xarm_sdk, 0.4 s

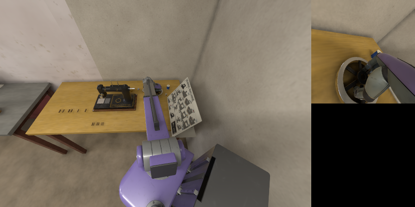R 467 -577 817, 0 0 -100, -35 -94 0, 25, tips 15 17 122, 15 78 123, 6 36 86, -9 31 78, -18 32 70. Base. Head -55 52. Camera -1 108 1670, 35 -50 -79, -82 -58 0
arm.set_servo_cartesian([466.9, -576.7, 816.9, -179.9, 0.0, -20.3])
arm.set_gripper_position(233)
arm.move_thumb(15.2, 16.6, 122.2)
arm.move_index(15.2, 77.8, 123.0)
arm.move_middle(6.2, 36.4, 86.5)
arm.move_ring(-8.9, 31.1, 78.2)
arm.move_little(-18.4, 31.9, 70.2)
base.move(0.0, 0.0, 0.0)
head.move(-54.9, 52.1)

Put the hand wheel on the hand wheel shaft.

arm.set_servo_cartesian([467.1, -576.7, 814.9, -179.9, -0.1, -20.3])
arm.set_gripper_position(165)
arm.move_thumb(15.2, 21.7, 122.2)
arm.move_index(15.2, 72.5, 123.0)
arm.move_middle(6.2, 36.0, 87.2)
arm.move_ring(-9.0, 30.6, 78.0)
arm.move_little(-17.4, 32.3, 70.1)
